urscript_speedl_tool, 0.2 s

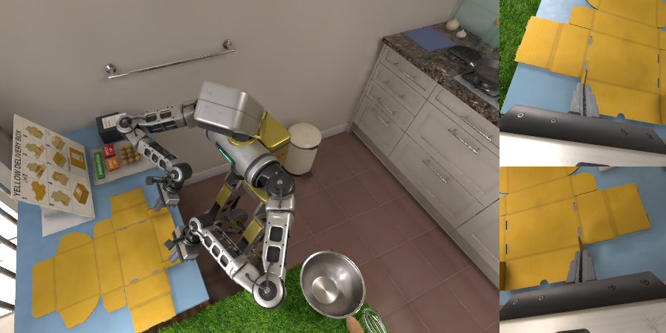R -331 992 540, -54 80 -25, -42 0 91, 2. L -239 992 341, -54 80 -25, -42 0 91, 2. Base. Camera 1057, 2 80 60, 100 -3 0

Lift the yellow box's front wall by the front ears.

speedl(in_tool([0.050, 0.012, 0.002, 0.05, -0.98, -0.11]), a=5) # right
rq_move(255) # right
speedl(in_tool([0.026, 0.013, -0.014, 0.06, -1.01, -0.13]), a=5) # left
rq_move(254) # left
set_base([0.000, 0.000, 0.00])
